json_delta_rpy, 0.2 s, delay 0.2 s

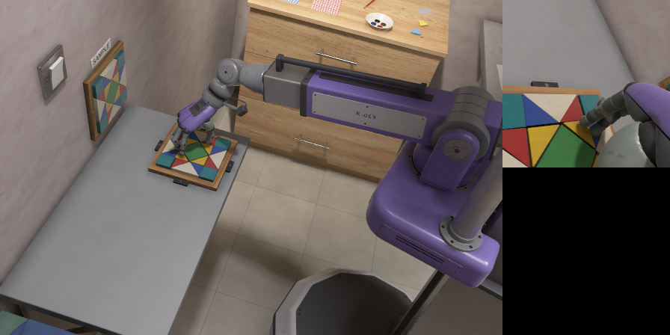R 635 157 48, -1 -5 -100, 47 88 -5, 64, tips 15 8 122, 24 87 123, 7 87 123, -8 29 74, -18 31 66. Base. Camera 68 1003 1071, 29 -62 -73, -84 -53 12

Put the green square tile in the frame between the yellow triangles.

{"arm": {"position": {"x": -5.8, "y": -17.5, "z": 34.3}, "ring": {"ring_x": 0.1, "ring_y": 0.7, "ring_z": 0.9}}}
